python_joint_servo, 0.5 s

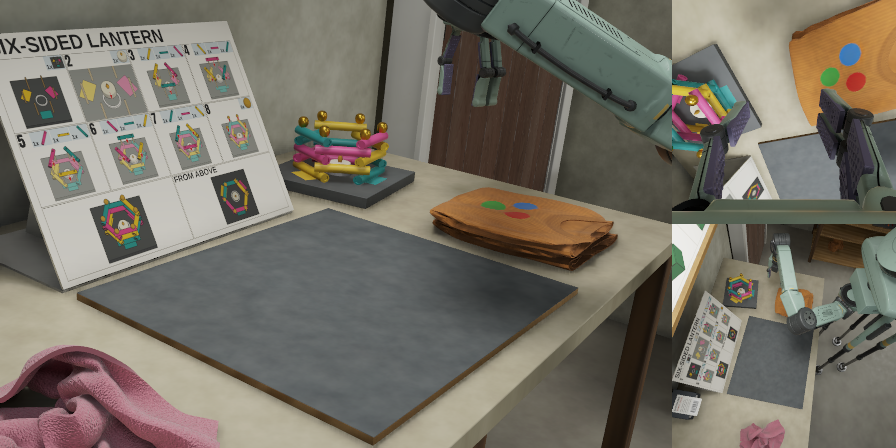R joints -34 114 70 113 60 97 34, 575 -195 193, 1 0 -100, -88 48 -1, 70. Torso joints 599. Base. Camera 312 1091 415, 31 -89 -33, -93 -36 8
arm.servo_j([-0.601, 1.991, 1.220, 1.977, 1.055, 1.697, 0.591])
arm.gripper.move(0.070)
torso.move(0.599)
base.move(0.000, 0.000, 0.000)

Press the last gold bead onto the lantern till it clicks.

arm.servo_j([-0.695, 1.995, 1.057, 2.197, 0.930, 1.692, 0.493])
